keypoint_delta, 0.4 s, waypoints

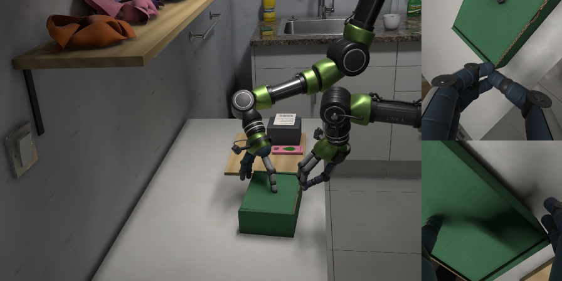R 89 744 1360, -2 99 -13, -53 10 84, 126, tips 0 -72 145, 12 71 147, -12 71 146. L 202 669 1195, -55 83 5, 81 52 27, 0, tips 0 4 144, 12 -5 146, -12 -4 146. Base. Camera 822, -3 40 91, 100 8 0

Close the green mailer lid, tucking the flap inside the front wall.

R503473523479507522493493477t500515501i500488500m500488500 L499500500500501500500501500t500498499i500500499m500501500
